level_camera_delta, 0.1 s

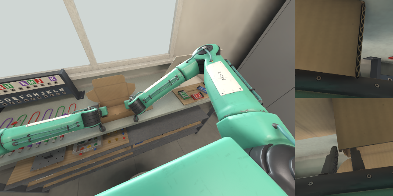R -106 498 469, -27 61 74, -94 -1 -34, 24. L -311 518 407, -25 64 73, -95 0 -33, 9. Base. Head -20 45. Camera 1355, 0 71 71, 100 0 0

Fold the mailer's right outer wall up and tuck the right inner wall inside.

R520484490480501493496 L500510499498501499495 B500500500
